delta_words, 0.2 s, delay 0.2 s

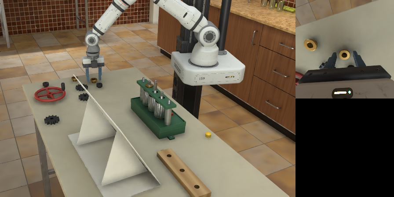R -264 751 1644, 0 100 0, 96 0 29, 53. Base. Camera 776, 2 47 89, 100 -4 0

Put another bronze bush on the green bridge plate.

R right 0 tipaway 0 close 42
